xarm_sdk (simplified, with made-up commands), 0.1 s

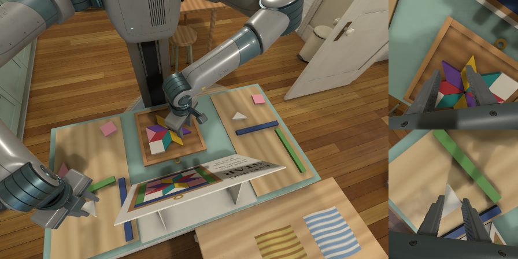R 730 -335 69, -1 0 -100, -74 67 1, 35. L 551 28 70, -8 9 -99, 64 -76 -13, 50. Base. Camera 903 -82 701, -47 20 -86, 31 95 5
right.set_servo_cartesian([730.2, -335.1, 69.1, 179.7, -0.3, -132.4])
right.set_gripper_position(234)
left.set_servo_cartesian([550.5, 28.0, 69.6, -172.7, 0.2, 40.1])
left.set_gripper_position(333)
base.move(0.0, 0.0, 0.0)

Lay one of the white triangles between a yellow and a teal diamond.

right.set_servo_cartesian([680.5, -301.3, 76.2, 177.2, -1.6, -125.9])
right.set_gripper_position(169)
left.set_servo_cartesian([535.3, 94.1, 76.3, -173.7, 1.5, 32.1])
